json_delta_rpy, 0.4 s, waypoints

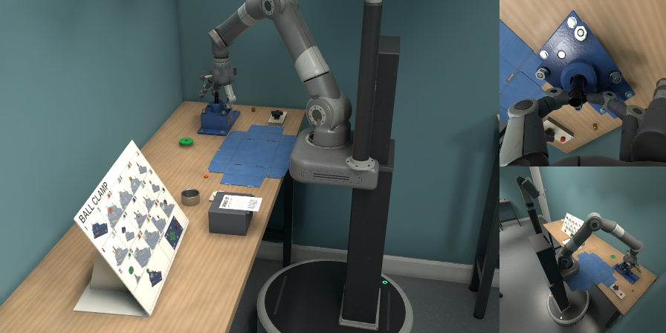R 523 -338 84, 0 0 -100, 72 -69 0, 15, tips 0 -22 158, 30 125 157, 0 16 159, -30 125 157. Base. Camera -110 1823 953, 21 -87 -45, -97 -23 -1

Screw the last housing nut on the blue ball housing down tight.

{"arm": {"position": {"x": -4.3, "y": 4.4, "z": 1.4}, "rotation": {"roll": -0.1, "pitch": -0.2, "yaw": -0.1}, "grip": 0.08, "thumb": {"thumb_x": 0.0, "thumb_y": 3.0, "thumb_z": -1.0}, "middle": {"middle_x": 0.0, "middle_y": 0.7, "middle_z": 0.9}, "ring": {"ring_x": 0.0, "ring_y": 0.3, "ring_z": 0.3}}, "base": {"forward": 0.3, "left": 0.0, "turn_left": 0.0}}
